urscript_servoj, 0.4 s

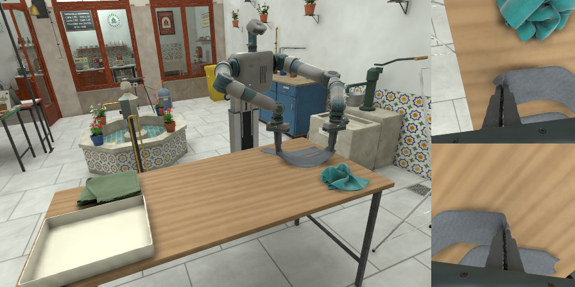R joints 88 28 -117 99 -99 60 -46, 594 -131 78, 5 3 -100, -86 -51 -6, 3. L joints 77 18 -96 59 86 -73 40, 746 132 78, 0 -5 -100, -2 -100 5, 3. Torso joints 789. Base. Camera 1775 -960 728, -87 31 -39, 37 93 -7
servoj([1.5436, 0.4881, -2.0507, 1.7361, -1.7314, 1.0441, -0.8076]) # right
rq_move(248) # right
servoj([1.3474, 0.3095, -1.6726, 1.0222, 1.5075, -1.2765, 0.7036]) # left
rq_move(248) # left
set_torso([0.789])
set_base([0.000, 0.000, 0.0000])

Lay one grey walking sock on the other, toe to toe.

servoj([1.6048, 0.5734, -2.0560, 1.8807, -1.7386, 1.0745, -0.7815]) # right
rq_move(249) # right
servoj([1.4037, 0.3501, -1.7001, 1.2168, 1.5111, -1.2989, 0.8740]) # left
rq_move(249) # left
set_torso([0.787])
set_base([0.000, 0.000, 0.0001])
